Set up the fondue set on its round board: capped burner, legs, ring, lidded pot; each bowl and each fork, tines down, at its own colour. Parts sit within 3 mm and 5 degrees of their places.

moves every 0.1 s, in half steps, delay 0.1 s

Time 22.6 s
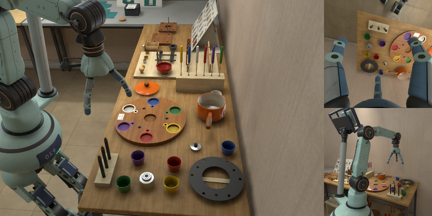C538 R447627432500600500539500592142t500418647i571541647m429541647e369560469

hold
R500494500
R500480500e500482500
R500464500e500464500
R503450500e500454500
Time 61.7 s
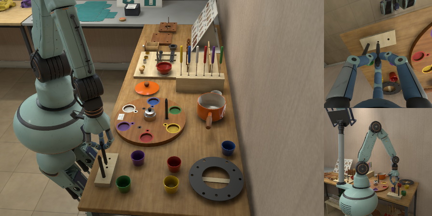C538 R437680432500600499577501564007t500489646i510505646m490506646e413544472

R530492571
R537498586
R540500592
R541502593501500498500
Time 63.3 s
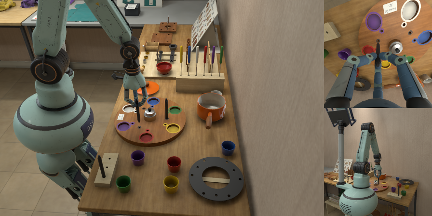C538 R465679490501600498577501564007t500489646i510505646m490506646e417543492

R500512500
R500524500
R502530501
R502528501
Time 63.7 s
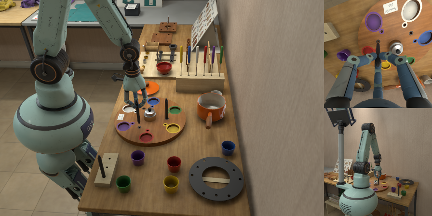C538 R465682490501600498577501564007t500489646i510505646m490506646e420544492

R499526502
R499520502
R500516500
R500514500
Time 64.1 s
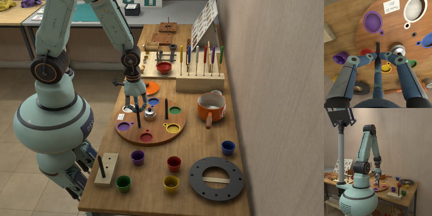C538 R465687490501600498577500564007t500489646i510505646m490506646e426547492

R498510499
hold
hold
hold
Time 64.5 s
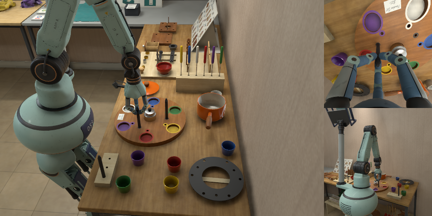C538 R465689490501600498577500564007t500489646i510505646m490506646e428548492

Rt500510494i486492491m513492492
Rt500503499i495497498m505497498
Rt500499500i501501500m499501500
Rt500497500i503502500m497502500
Rt500495500i504502500m496502500
Rt500494500i506504500m495503500
Ri505503500
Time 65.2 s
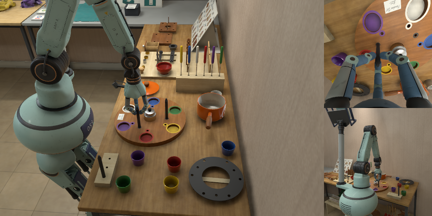C538 R465689490501600498577500564014t500485646i512507646m487508646e428548492

Rt500498500i503502500m498501500
Rt500498500i502501500m498501500
R500496500
R500488500
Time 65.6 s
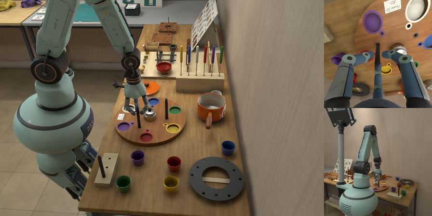C538 R465689490501600498577500564023t500481646i517510647m483510646e428548492

R500472500
R498458499
R494454491
R486458475
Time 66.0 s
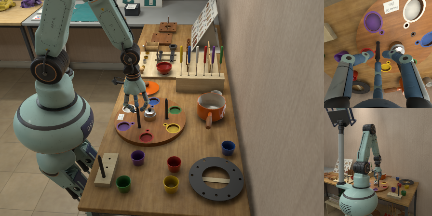C538 R465684490501600498577500564025t500479646i518510647m482510646e422545492

R474466450
R462474426
R459488409502500501500
R462500402
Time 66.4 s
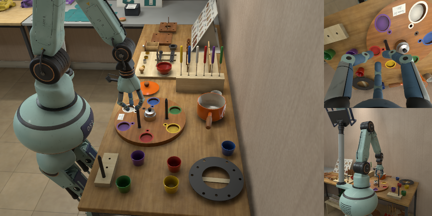C538 R458676478502600499577500564025t500479646i518510647m482510646e410541489

R464508398
R466508397
R464504396
R460500398499500502500t500498500i502501500m498501500
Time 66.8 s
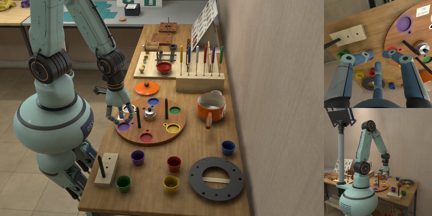C538 R452677459501600500577499564025t500479646i518510647m482510646e410542484

R459498399
R459498399i502501500
R461498403
R464498410498500503500
